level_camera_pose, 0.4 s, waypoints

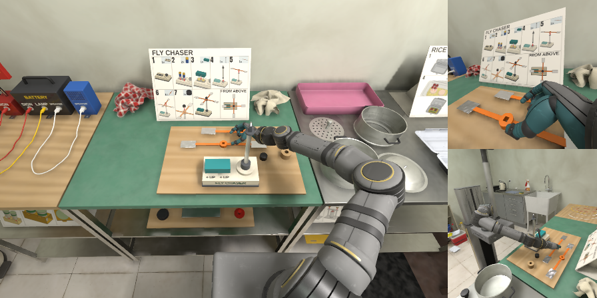R 35 641 590, -80 60 -5, -6 0 100, 31, tips 13 9 104, 13 69 105, 5 37 62. Base. Head 1 50. Camera 698, 0 77 64, 100 0 0
R509660398420560495494500600031t500500500i500500500m500500500 B500500500 E500500

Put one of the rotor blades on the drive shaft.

R501668397420560495494500600031
